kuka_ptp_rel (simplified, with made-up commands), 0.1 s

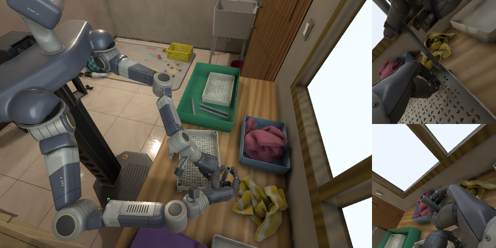R joints 56 60 -71 66 127 -37 14, 666 -222 212, 22 96 -15, 97 -23 -6, 18, tips 16 31 123, 28 63 125, 9 64 124, -10 41 59, -21 40 53. L joints -21 77 -89 42 39 -58 70, 615 -192 66, 13 -4 -99, -98 16 -13, 0, tips 15 -44 124, 24 -52 126, 7 -53 125, -10 -41 62, -22 -39 57. Torso joints 574. Base. Camera 547 -509 788, -7 64 -76, 99 12 1

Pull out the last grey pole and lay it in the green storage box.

R: PTP_REL {A1 -0.49, A2 -1.07, A3 1.08, A4 -1.60, A5 0.37, A6 -1.47, A7 -2.39}
R: GRIP(30.4)
R: SET_thumb({thumb_x 0.3, thumb_y 2.9, thumb_z 0.8})
R: SET_index({index_x -1.4, index_y 1.3, index_z 0.7})
R: SET_middle({middle_x -1.0, middle_y 0.4, middle_z 0.3})
L: PTP_REL {A1 -1.24, A2 0.06, A3 0.55, A4 -2.70, A5 0.84, A6 0.66, A7 -1.34}
